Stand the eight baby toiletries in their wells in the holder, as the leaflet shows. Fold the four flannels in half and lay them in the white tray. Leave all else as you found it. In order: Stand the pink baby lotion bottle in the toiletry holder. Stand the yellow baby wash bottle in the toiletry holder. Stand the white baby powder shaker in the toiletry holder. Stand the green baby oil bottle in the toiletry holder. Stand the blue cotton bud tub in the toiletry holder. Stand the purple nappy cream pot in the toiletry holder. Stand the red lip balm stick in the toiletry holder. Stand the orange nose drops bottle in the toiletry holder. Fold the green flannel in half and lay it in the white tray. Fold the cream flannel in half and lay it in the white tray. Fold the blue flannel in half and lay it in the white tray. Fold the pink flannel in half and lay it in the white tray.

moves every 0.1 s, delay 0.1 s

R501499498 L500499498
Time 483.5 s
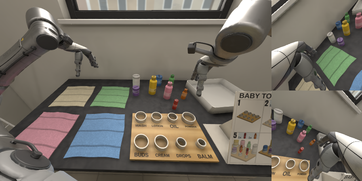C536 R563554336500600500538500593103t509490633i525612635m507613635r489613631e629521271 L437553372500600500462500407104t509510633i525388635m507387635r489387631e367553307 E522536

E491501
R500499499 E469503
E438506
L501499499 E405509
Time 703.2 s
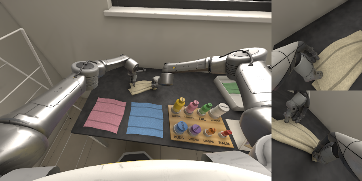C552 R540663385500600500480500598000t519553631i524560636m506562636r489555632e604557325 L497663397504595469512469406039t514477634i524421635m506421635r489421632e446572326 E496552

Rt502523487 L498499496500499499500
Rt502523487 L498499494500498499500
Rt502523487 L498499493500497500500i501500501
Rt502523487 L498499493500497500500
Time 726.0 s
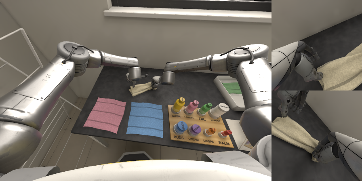C552 R539663385500600500467500594000t519553631i524560636m506562636r489555632e603555326 L493655390500600500535500406045t513480635i525419635m506419636r489418631e439555330 E496552

Rt502523487 L502502497500503500500t500501499i500498500m500498500r500499500
Rt502523487 L503504496500505499500i500499500
Rt502523487 L504505496500505499500t500502500i500498500m500498500r500498500
Rt502523487 L503506496501505500500i500499500
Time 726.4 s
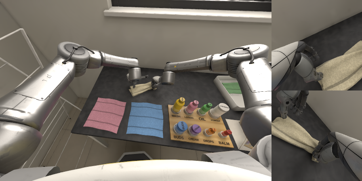C552 R539663385500600500467500594000t519553631i524560636m506562636r489555632e603555326 L495657389500600500529500404048t513481634i525417635m506417636r489417631e439555330 E496552

Rt502523487 L503507497501504500500
Rt502523487 L501508498500502500500
Rt502523487 L500508499
Rt502523487 L499507499
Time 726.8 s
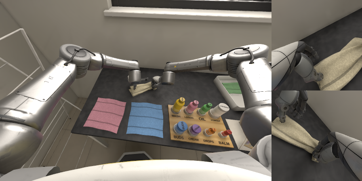C552 R539663385500600500467500594000t519553631i524560636m506562636r489555632e603555326 L496661388500600500525500403049t513482634i525417635m506416636r489416631e440558330 E496552

Rt502523487 L499505499
Rt502523487 L499503498
Rt502523487 L499501498
Rt502523487 L499500499
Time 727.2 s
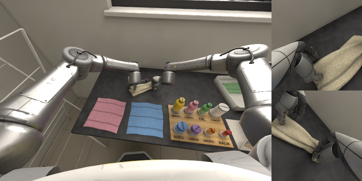C552 R539663385500600500467500594000t519553631i524560636m506562636r489555632e603555326 L496663388500600500525500403049t513482634i525417635m506416636r489416631e441559329 E496552

Rt502523487
Rt502523487
Rt502523487
Rt502523487 Lt500497500i500503500m500503500r500503500
Rt502523487 Lt500494499m500502499
Rt502523487 Lt500498500i500501500m500501500r500501500
Rt502523487 L499499500t500497500i500501500m500501500r500502500
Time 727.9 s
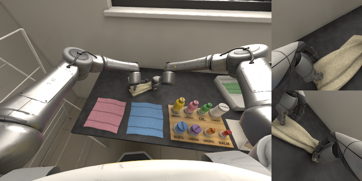C552 R539663385500600500467500594000t519553631i524560636m506562636r489555632e603555326 L496663388500600500525500403043t514478634i525419635m506418635r489418631e441560329 E496552

Rt502523487 Lt500491498i499505499m500503499r500505500
Rt502523487 Lt500498500i500503500m500503500r500503500
Rt502523487 L498499499t500496499i500502500r500503500
Rt502523487 Lt500490498i500505499m500503499r500503500
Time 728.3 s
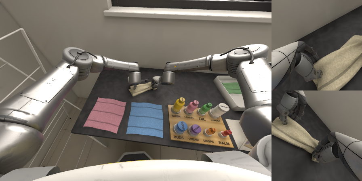C552 R539663385500600500467500594000t519553631i524560636m506562636r489555632e603555326 L496663389500600500525500403036t515474634i525422635m506421635r489422631e441560329 E496552

Rt502523487 Lt502479495i499511498m500506499r500504500
Rt502523487 L499499500t502473491i499515496m500509497
Rt502523487 Lt502476491i499515496m500509498r500504500
Rt502523487 L499499500t500486495m500508499r500505500
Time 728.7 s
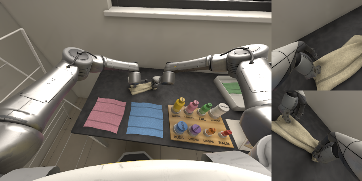C552 R539663385500600500467500594000t519553631i524560636m506562636r489555632e603555326 L495663389500600500525500403005t519453628i524434632m506429633r489426631e441560329 E496552

Rt502523487 Lt499492498i499508499m500504500r500505500
Rt502523487 Lt500489496i499511498m500505500r500505500
Rt502523487 L499499499t500491497r500504500
Rt502523487 L499499500t500486495i499513496m500506499r500504500
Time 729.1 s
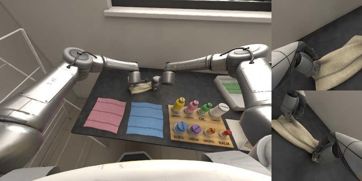C552 R539663385500600500467500594000t519553631i524560636m506562636r489555632e603555326 L495663389500600500525500403002t519452629i524434634m506433634r489432631e441560329 E496552

Rt502523487 L499499500t500487495r500503500
Rt502523487 Lt500489496r500503500
Rt502523487 Lt500492497i498511497m500505499
Rt502523487 L499499499t501484493i498515495m500508498r500502500
Rt502523487 Lt501482492i498516494m499508497
